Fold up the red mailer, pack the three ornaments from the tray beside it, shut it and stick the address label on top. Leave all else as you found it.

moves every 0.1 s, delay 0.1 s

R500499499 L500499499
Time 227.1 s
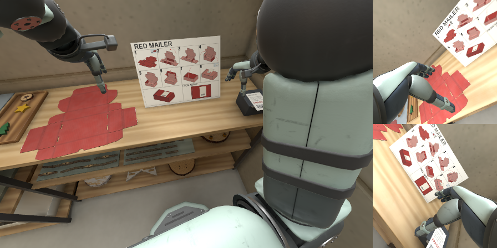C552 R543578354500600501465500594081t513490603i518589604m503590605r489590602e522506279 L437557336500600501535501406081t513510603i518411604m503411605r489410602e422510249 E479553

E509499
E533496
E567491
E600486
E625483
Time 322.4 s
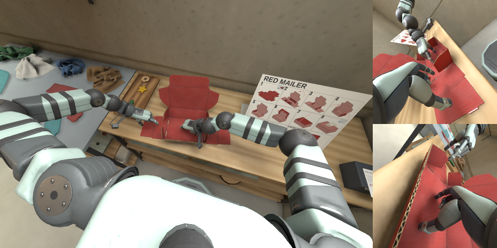C560 R502667329507599511415500553047t511499604i513580604m505537563r492534555e580596285 L449655335514599499401514501049t512502604i512419604m505463563r492466555e384570294 E518562

Ri501496501
L500490500
L501475500499499499500
L503473498496496497500
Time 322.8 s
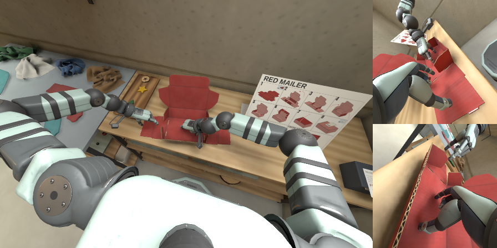C560 R502667329507599511415500553047t511499604i513580604m505537563r492534555e580596284 L449653335514599499401514501049t512502604i512419604m505463563r492466555e384570294 E517562

L504483495491492494500
L506492494488490491500
L506496494487489490500
L506498493487489491500
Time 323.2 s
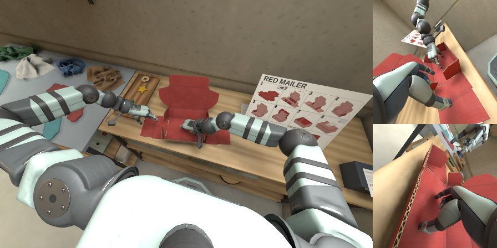C560 R502667329507599511415500553047t511499604i513580604m505537563r492534555e580596285 L451645333522597491403521490049t512502604i512419604m505463563r492466555e381571289 E517562

Ri501497501 L506498493488489491500
L506497493488489491500
L506497494488489491500
L506498494488489490500
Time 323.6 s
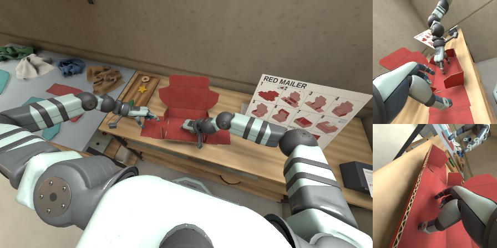C560 R502667329507599511415500553047t511499604i513580605m505537563r492534555e580596285 L454644330537590478410530470049t512502604i512419604m505463563r492466555e380573286 E517562

L506498493488489490500
L505498493487489491500
L506498493487489491500
Ri501497500 L506498492488489491500
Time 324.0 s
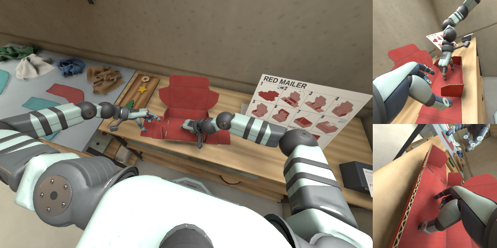C560 R502667329507599511415500553047t511499604i513580605m505537563r492534555e580597285 L457643327553579470421534450049t512502604i512419604m505463563r492466555e378575282 E517562

L506498492488488491500
L506498493488488491500
L506498493488489490500
L506499493488489490500
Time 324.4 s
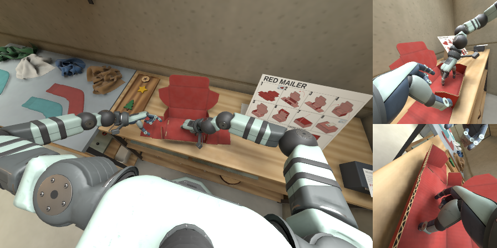C560 R502667329507599511415500553047t511499604i513580604m505537563r492534555e580596285 L460641323568566467435533431049t512502604i512419604m505463563r492466555e377577278 E517562

Ri501497501 L506499492488489491500
L507498491488489491500e499500498
L507498492488489491500
L507499492487489491500
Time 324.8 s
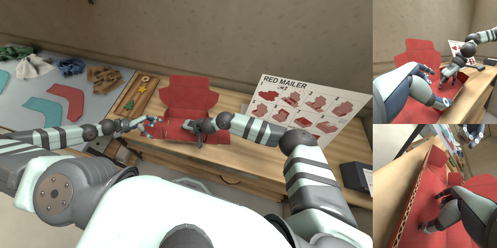C560 R502667330507599511415500553047t511499604i512580604m505537563r492534555e580596285 L463640320581550469452527417049t512502604i512419604m505463563r492466555e377578277 E517562

Ri501498500 L506499492488489491500
L504498494492492493500
L502499498496496497500
hold
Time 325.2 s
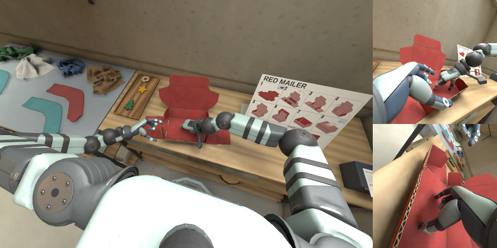C560 R502667329507599511415500553047t511499604i512580604m505537563r492534555e580596285 L466639317590535475467518407049t512502604i512419604m505463563r492466555e378577280 E517562

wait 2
Lt500502500i500498499m500500501
Ri501498501 Lt500510498i502489496m499495514r500500508
Lt499520494i503479491m498471532r498488530
Lt500525488i505475488m498445531r497452541
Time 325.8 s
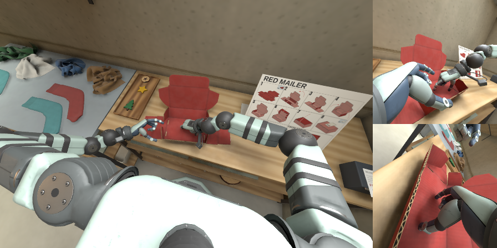C560 R502667329507599511415501553047t511499604i512581604m505537563r492534555e580596285 L466639317591534475468517407053t512505603i513416603m505463566r492466557e378577281 E517562

Lt500519488i504481489m499434514r495428525
Lm500454499r498439506
Lt501505495m500477494r502468493
Lt500502497m500490495r502486492
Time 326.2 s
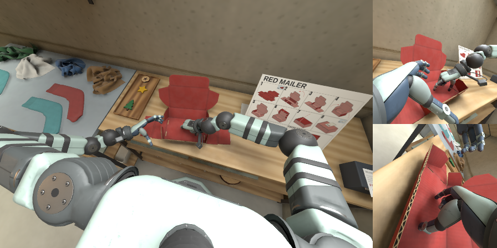C560 R502667329507599511415500553047t511499604i512581604m505537563r492534555e580596285 L466639317591534475468517407081t512529592i517391591m503399595r487404595e378577281 E517562

Lt500500499i500501500m500495498r501493496
L502503508i500501501m500498499e511494529
L505506517501501500500
L508510524
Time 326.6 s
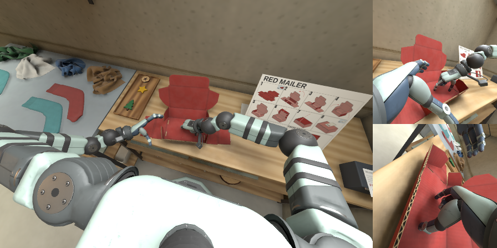C560 R502667330507599511415500553047t511499604i512581604m505537563r492534555e580596285 L466639319591534476468517407081t513530589i518391590m503390591r489390588e380576285 E517562

Ri502498501 L511512530501501499500
L512513535501502499500
L512513536501502499500
L510513533502501499500
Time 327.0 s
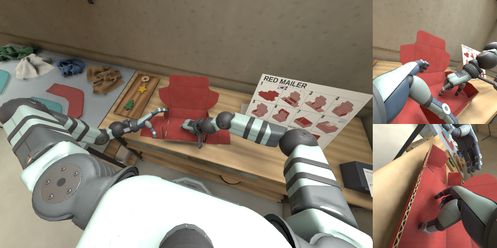C560 R502667329507599511415500553047t511499604i513581605m505537563r492534555e580596285 L470644330590534473466519408081t512530589i518391591m503390591r489390588e391578303 E517562

L507514522
Ri501498500 L503515510
L500515499502500500500
L499513494503500499500
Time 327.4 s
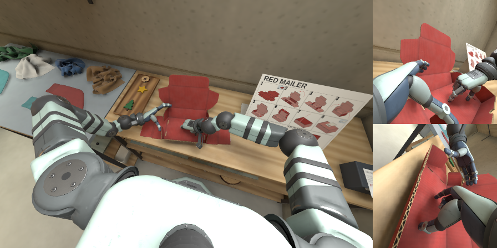C560 R502667329507599511415500553047t511499604i513580605m505537563r492534555e580596284 L473649340590533473465521409081t513530589i518391591m503390591r489390588e398585309 E517562

L499508490
L499504487501499500500
L498503485
L498503486
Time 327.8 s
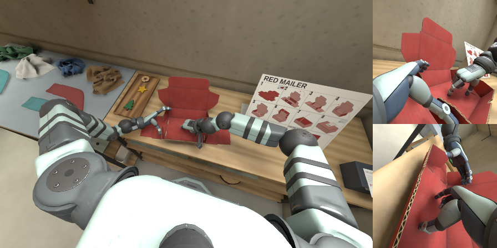C560 R502667329507599511415500553047t511499604i513581604m505537563r492534555e580596284 L472653336591533474465524409081t513530589i518391591m503390591r490389588e399589309 E517562

L498504486r499501501
L499505486
L499506487r498502502
L499505489e496504494
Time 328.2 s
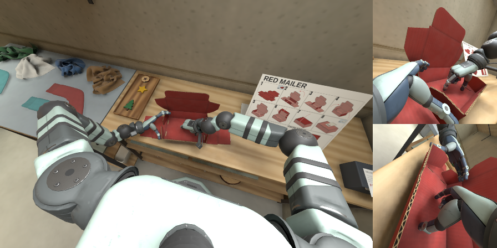C560 R502667329507599511415500553047t511499604i513581604m505537563r492534555e580596285 L472654330591534475466525409081t513530589i518391591m503390591r491389587e398590308 E517562

L500496496497500500500r497502502
L500486503496500501500
L500477505497501501500r497502502
L500475499r500500499
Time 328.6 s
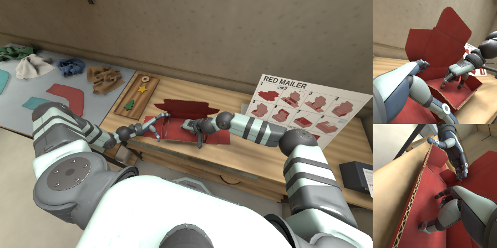C560 R502667329507599511415500553047t511499604i513581604m505537563r492534555e580596285 L472653329590534474466522409081t512530589i518391591m503390591r489390589e396587306 E518562

L499484487499500500500r501499499
L497495476
L496500469
L496500465
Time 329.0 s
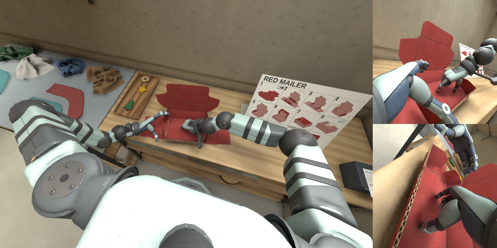C560 R502667329507599511415500553047t511499604i513581604m505537563r492534555e580596285 L471646324590534473465520408081t512530589i518391591m503390591r489390589e390581302 E517562

L496500464
L496501465
L496503468
L497504474
